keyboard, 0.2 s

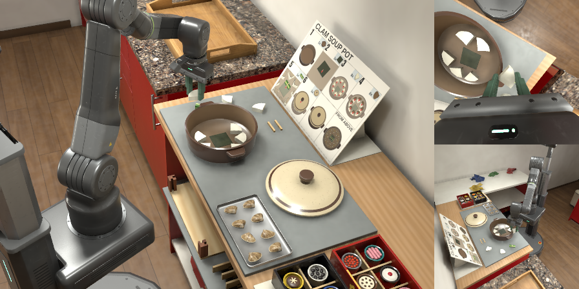R -45 1042 1397, 0 100 1, -81 0 59, 35. Base. Camera 1179, 2 67 74, 100 -2 0

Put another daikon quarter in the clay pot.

> d25 f17 s30 e6 x2
